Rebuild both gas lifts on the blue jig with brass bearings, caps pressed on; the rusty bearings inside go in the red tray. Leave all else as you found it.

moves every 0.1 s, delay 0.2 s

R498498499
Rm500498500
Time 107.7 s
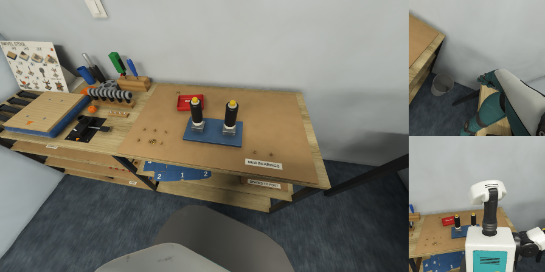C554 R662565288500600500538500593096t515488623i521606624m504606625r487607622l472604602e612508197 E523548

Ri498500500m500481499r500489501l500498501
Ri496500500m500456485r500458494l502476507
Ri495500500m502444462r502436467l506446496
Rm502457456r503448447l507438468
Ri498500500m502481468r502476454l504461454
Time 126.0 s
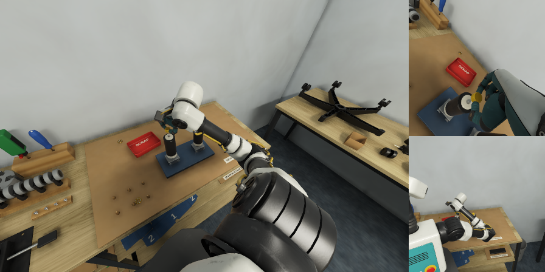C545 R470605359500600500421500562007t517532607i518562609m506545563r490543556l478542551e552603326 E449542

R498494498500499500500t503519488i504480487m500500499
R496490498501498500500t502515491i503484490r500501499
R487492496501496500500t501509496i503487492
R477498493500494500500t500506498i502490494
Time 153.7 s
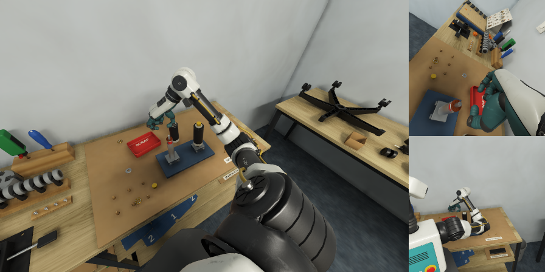C545 R465604361500600501407500463017t517524606i517569608m507544574r490540566l479539559e543596334 E449542

R500525499
R500518499
R500510499
R500504499
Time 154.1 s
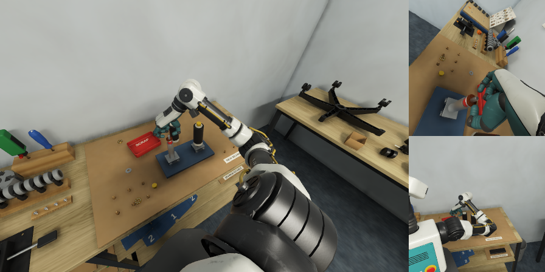C545 R468614359500600500407500463017t517524606i517569608m507544574r490540566l479539559e552596331 E449542

hold
hold
hold
hold
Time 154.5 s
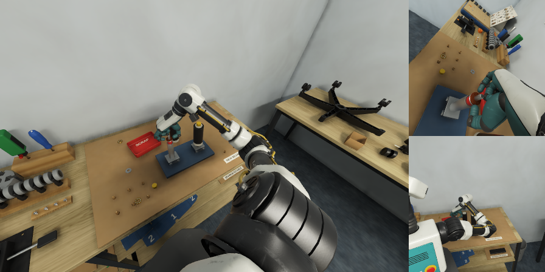C545 R468618359500600500407500463017t517524606i517569608m507544574r490540566l479539559e552597330 E449542

hold
R501498498
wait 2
R500498499
hold
Rt500502500i500497500
Rt501505500i501495500
R499498498i501495500
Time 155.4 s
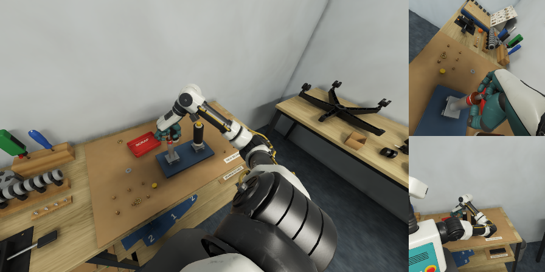C545 R469617359500600500407500463017t517524606i517569608m507544574r490540566l479539559e553597330 E449542

Ri501495500
Rt500498500i500499499
Rt500501499i500497498m500500499r500500499l500501499
Rt500504498i501495497m500500497r500500497l501500497
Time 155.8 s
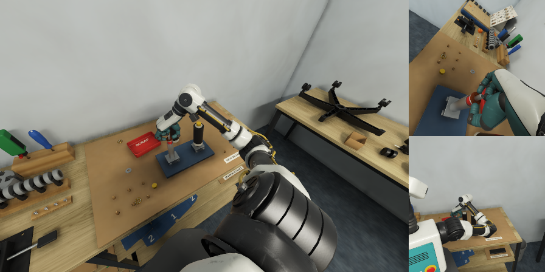C545 R469617359500600500407500463012t517528606i518565608m507544574r490540566l479539559e552597330 E449542

Rt500506498
Rt501506498i501494498m500500497r500500497l501500497
Rm500500497r500500497l501500497
Rm500500497
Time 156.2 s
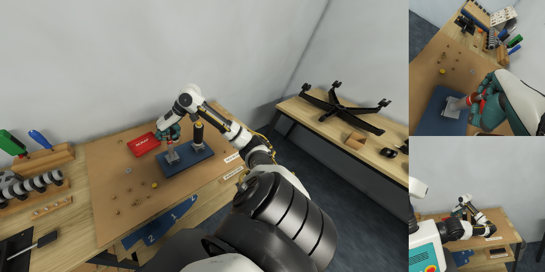C545 R469617359500600500407500463011t517528606i518564607m507544571r490540563l479539557e552597330 E449542

R499497498m500500497r500500497l500500498
R499495498
R499491498m500500497r500501497l500501498
R500486498
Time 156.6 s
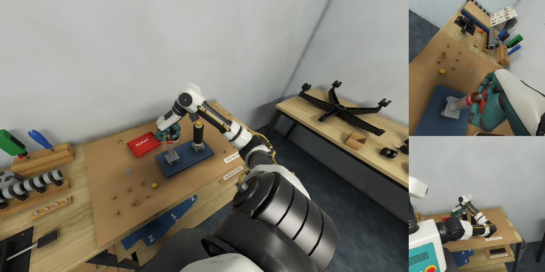C545 R469617359500600500407500463010t517528607i518564608m507544568r491540560l479539554e552597330 E449542

R500480498
R499476498m500501498r499501499l500501499
R495477500
R490480504500501499500
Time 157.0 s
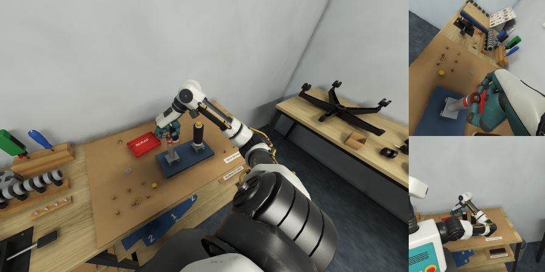C545 R469612359500600500407500463010t518528607i518564608m507544565r491541558l479540552e552595332 E449542

R480491510500503499500m500501499r500501499l500501499
R469504516500504500500
R461515518500505500500
R459521519501506500500t500506497r500502499
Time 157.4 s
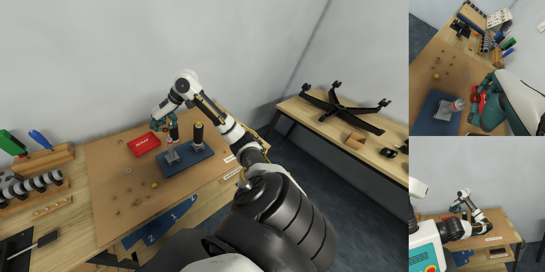C545 R464605361500600500406500465011t518528607i518564608m507545564r490541557l479541552e541597333 E449542

R459524518501507500500
R459525518501507500500
R460526518501508500500
R461528518501508500500
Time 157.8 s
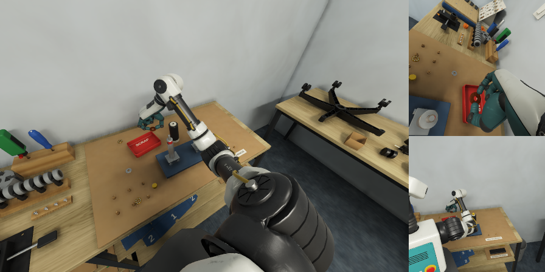C545 R447614369500600499404500472011t518528607i518564608m507546563r490543556l478542551e516605328 E449542

R464531518502508500500
R467534516502507500500
R474538512501506500500
R482540509501505500500
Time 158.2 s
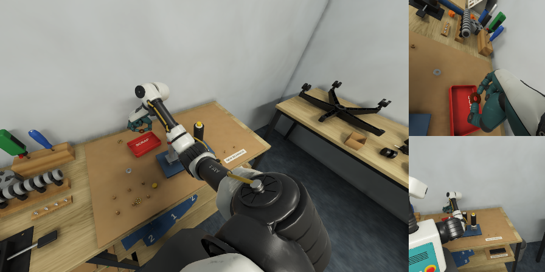C545 R431626377500600499401500483011t518528607i518564608m507546563r490543556l478542551e498602323 E449542

R490535505502504500500
R496526502502503501500
R500515500
R501506500
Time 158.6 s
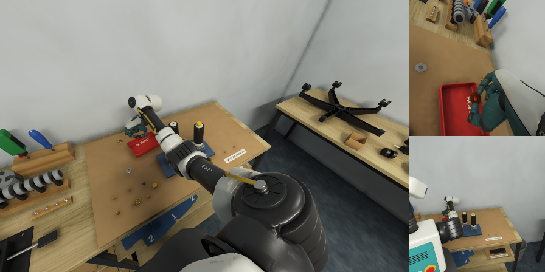C545 R422642381501600499401501490011t518528607i518564608m507546563r490543556l478542551e490599321 E449542

hold
R500498499
hold
R503506497
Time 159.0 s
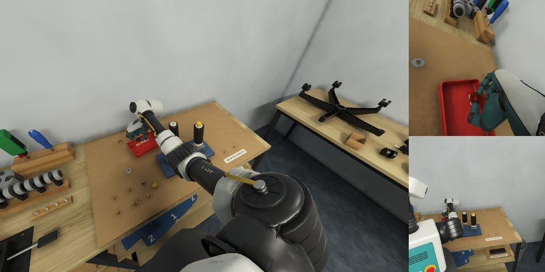C545 R422647381500600500400500491011t518528607i518564608m507546563r490543556l478542551e490600321 E449542

R506517495
R506523495
R503520497
R500511498
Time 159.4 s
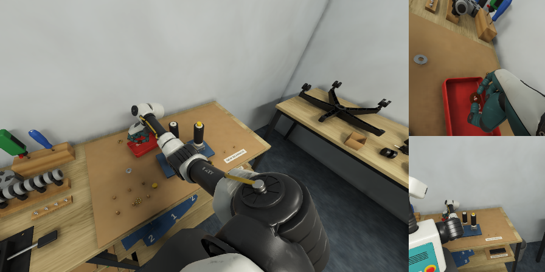C545 R423652380500600500400500491011t518528607i518564608m507546563r490543556l478542551e491601320 E449542

R500503499
hold
hold
hold
hold
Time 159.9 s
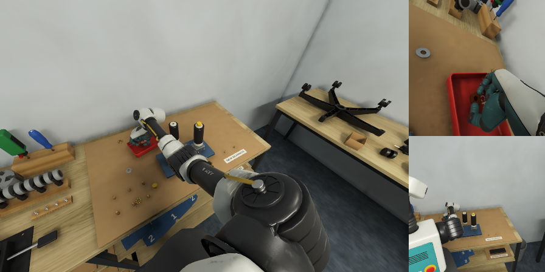C545 R423657380500600500400500491011t518528607i518564608m507546563r490543556l478542551e491602319 E449542

Rt500504498i501496499
Rt500501500i500499500
Rt500498500i500502500
Rt499496500i499504500
Rt499495500i499505500
Rt500497500m500499503r500498502l500499502
